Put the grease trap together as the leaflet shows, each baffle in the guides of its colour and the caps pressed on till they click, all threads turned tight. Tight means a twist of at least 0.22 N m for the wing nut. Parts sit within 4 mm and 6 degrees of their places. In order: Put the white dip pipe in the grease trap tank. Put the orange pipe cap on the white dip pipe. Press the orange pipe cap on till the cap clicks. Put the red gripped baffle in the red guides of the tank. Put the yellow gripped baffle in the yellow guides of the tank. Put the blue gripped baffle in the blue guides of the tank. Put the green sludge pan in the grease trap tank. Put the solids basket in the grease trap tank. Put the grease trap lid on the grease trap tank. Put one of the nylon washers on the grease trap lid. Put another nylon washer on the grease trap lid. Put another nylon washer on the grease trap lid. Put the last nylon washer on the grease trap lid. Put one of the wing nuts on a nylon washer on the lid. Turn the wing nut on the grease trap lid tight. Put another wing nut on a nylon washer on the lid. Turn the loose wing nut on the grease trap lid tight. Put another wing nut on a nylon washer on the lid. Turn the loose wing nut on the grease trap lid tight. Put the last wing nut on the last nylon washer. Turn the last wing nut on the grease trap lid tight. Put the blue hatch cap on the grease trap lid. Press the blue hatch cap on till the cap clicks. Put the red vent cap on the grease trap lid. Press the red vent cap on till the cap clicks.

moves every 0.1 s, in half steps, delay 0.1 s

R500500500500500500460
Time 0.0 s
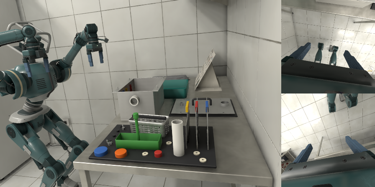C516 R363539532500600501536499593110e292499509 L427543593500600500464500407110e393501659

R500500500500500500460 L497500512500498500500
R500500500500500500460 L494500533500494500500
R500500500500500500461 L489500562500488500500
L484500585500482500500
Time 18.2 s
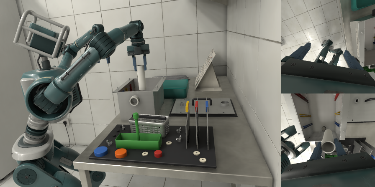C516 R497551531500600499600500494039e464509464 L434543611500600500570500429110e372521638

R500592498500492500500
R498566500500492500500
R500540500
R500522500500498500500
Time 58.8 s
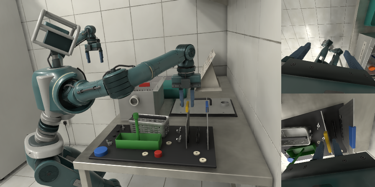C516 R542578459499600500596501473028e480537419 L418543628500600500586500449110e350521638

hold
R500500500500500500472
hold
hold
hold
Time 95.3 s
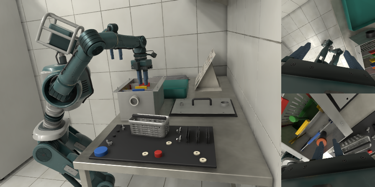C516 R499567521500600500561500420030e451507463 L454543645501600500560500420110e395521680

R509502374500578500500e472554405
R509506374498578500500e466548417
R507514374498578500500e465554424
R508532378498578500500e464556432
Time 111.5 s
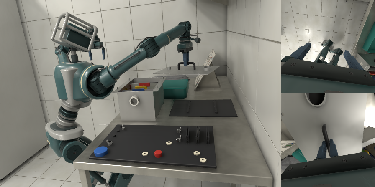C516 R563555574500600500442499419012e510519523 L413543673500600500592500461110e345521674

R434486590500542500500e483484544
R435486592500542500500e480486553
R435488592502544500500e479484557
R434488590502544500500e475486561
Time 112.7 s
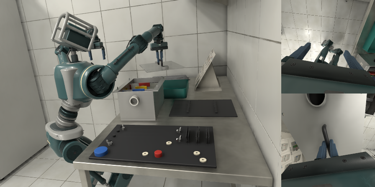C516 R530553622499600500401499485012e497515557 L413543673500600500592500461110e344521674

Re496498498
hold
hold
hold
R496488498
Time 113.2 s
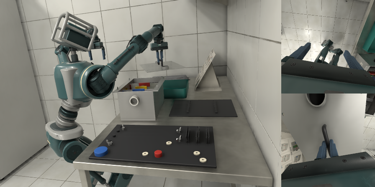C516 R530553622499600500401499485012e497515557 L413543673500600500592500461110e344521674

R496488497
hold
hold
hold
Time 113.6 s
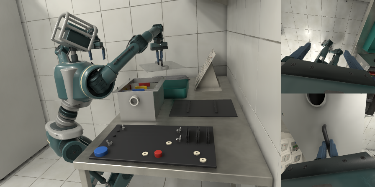C516 R529553622499600500401499485012e497515556 L413543673500600500592500461110e344521674

B499500499
B494501491
B485503476
B474506459
B465509444
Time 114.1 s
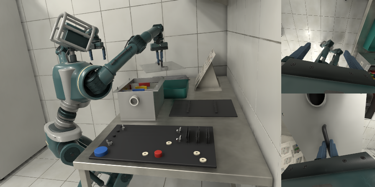C516 R529553615499600500401499489012e494515552 L414543671500600500590500457110e345521675

B459510434
B456511429
B456511430
R496490500500500498500 B460510436
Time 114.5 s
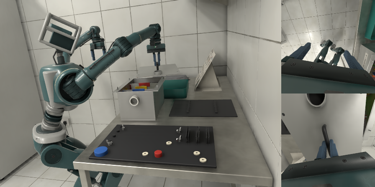C516 R519553577499600500401499511012e471515523 L419543657500600500579500439110e354521676

R496490502 B466509446
B475506459
B486503476
hold
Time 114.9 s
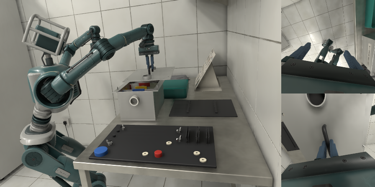C516 R510552557500600500403500524012e455514509 L421543649500600500571500429110e358521676

hold
hold
hold
hold
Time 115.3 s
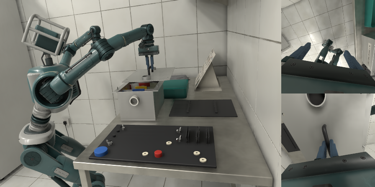C516 R510553558500600500403500523012e455515509 L421543650500600500571500430110e358521676

hold
hold
R498506496
R499522492500502500500
R499520492
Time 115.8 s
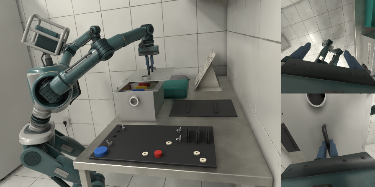C516 R510555558500600500403500523012e456515507 L421543649500600500571500430110e358521676

R500504496
hold
hold
hold
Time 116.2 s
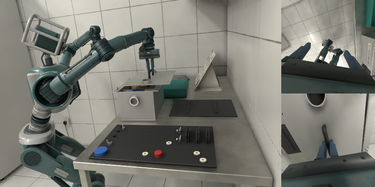C516 R511558557499600500403499524012e456515506 L421543649500600500571500430110e358521676

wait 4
R498490500
hold
hold
hold
R482492504
R469494508
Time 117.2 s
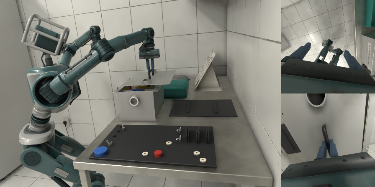C516 R510558557499600500403500524012e456516506 L421543649500600500571500430110e358521676

R461494509
R463492507498500500500
R463494508
R463494508498500500500
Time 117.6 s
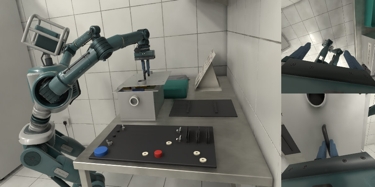C516 R503559559499600499403500524012e455513502 L421543649500600500571500430110e358521676

R463494508
R464494506
R476498505
R490500501
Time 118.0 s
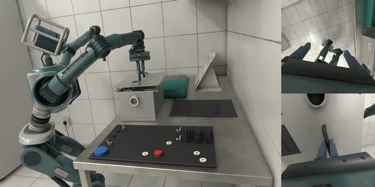C516 R496560561499600499403500524012e453510499 L421543649500600500571500430110e358521676

R498502500
R500500500
R498500500
R498502498
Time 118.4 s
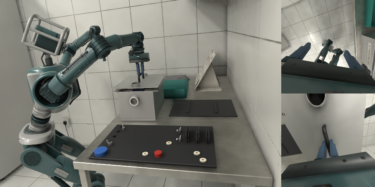C516 R496562561499600499403500524012e454511499 L421543649500600500571500430110e358521676

R498506498
R498508500
R498502500
hold
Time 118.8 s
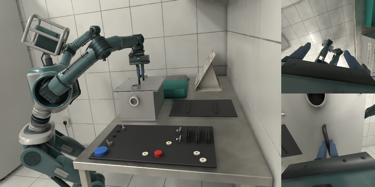C516 R496565561499600499403500524012e455512498 L421543649500600500571500430110e358521676

hold
hold
R498494500
R498506500500500500510
R498506500500500500508
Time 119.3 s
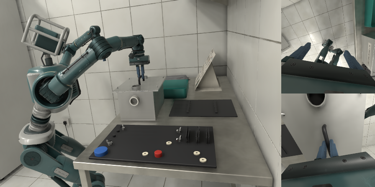C516 R496566561499600499403500524012e455512498 L421543649500600500571500430110e358521676

hold
hold
hold
hold
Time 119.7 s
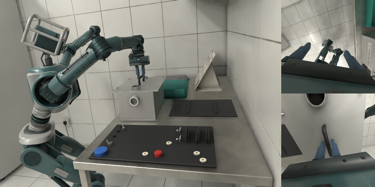C516 R496566561500600499403500524020e455512498 L421543649500600500571500430110e358521676

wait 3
R502502500
hold
R502502500
hold
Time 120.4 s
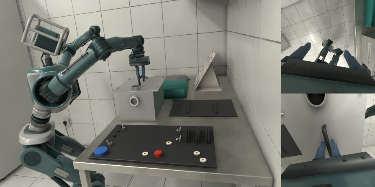C516 R496566561499600499403500524020e455512498 L421543649500600500571500430110e358521676

hold
R500474500
R500446498500498500521
R501416490500484500500
R503408473500466500500
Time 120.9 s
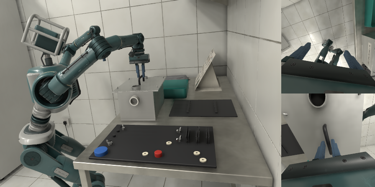C516 R496561561499600499403500524021e454511499 L421543649500600500571500430110e358521676

R507446437500452500500
R508502402500446500500
R510538386500444500500
R512548386500442500500
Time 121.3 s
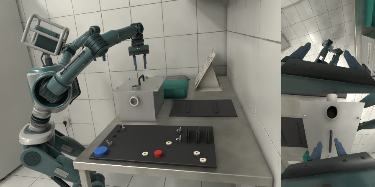C516 R497552546500600499401500489041e453510484 L421543649500600500571500430110e358521676

R511550390500442500500e492530400
R511550390500442500500
R511548388500444500500
R511550388498444500500
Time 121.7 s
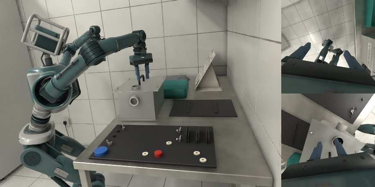C516 R499562522500600500414500449041e450518463 L421543649501600500571500430110e358521676

R509550388498442500500
R509550390500442500500
R511550388500442500500
R511550390498444500500e467540442
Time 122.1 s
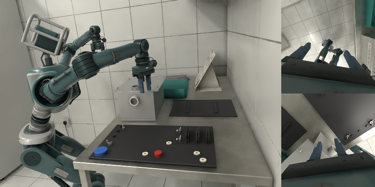C516 R501573499500600500441500419041e445529447 L421543649501600500571500430110e358521676

R509548390498444500500e466538448
R511550388500442500500e466540452
R511554390500442500500
R509558392498442500500
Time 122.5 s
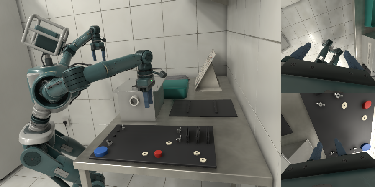C516 R503582479500600500473500404041e439535439 L421543649501600500571500430110e358521676

R508566400498442500500
R509572410498444500500
R506570435498454500500
R504556463500466500500
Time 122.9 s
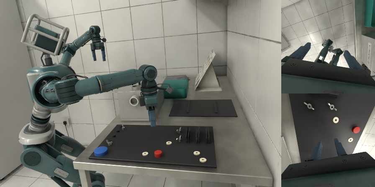C516 R504596457500600500513500401041e434543433 L421543649501600500571500430110e358521676

R500532486500482500500
hold
R500500502
hold
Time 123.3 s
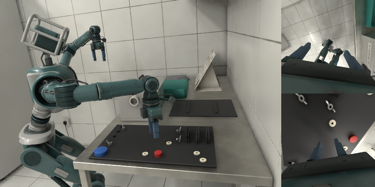C516 R505604452499600499529500404041e433546432 L421543649500600500571500430110e358521676

hold
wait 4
B501500495
B504499481
R502500500 B507497464
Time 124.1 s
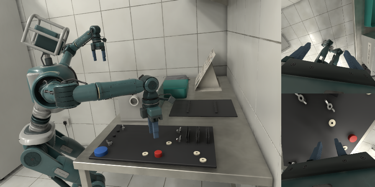C516 R504603451499600499528500404041e432546432 L422543649501600500570500429110e359521676

B509496453
B508497455
B506498469
hold
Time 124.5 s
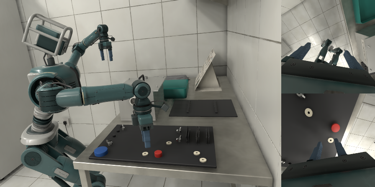C516 R495604434499600500516500401041e422545424 L438543640500600500561500421110e377521675

hold
hold
hold
hold
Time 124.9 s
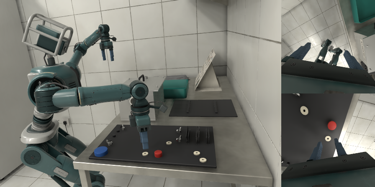C516 R494603433499600500515500401041e420545423 L439543640500600500560500420110e381521675

hold
R498524500
R498546502
R498548500
R500534500
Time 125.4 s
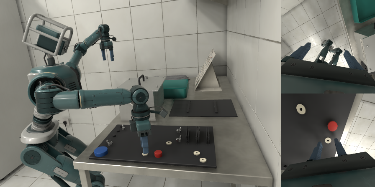C516 R494609433499600499515500401041e420547423 L439543640501600500560500420110e381521675

R500520500
R500512500
hold
hold
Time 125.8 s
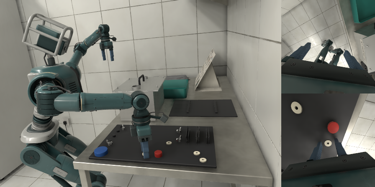C516 R494613433499600499515500401041e420548423 L439543640501600500560500420110e381521675

R500502500500500500460
hold
R500502500
hold
hold
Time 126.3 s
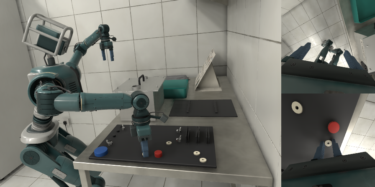C516 R494613433499600500515500401022e420548423 L439543640501600500560500420110e381521675

hold
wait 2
R500474498500494500500
R500444498500490500500
R502404502500484500500
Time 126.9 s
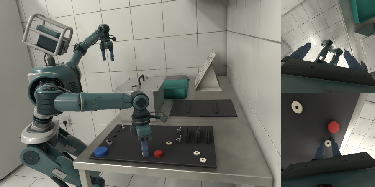C516 R494610433499600500517500402022e420547422 L439543640500600500560500420110e381521675

R500380502498480500500
R499368510500478500500e505460509
R497370523500478502500
R494380547500478502500
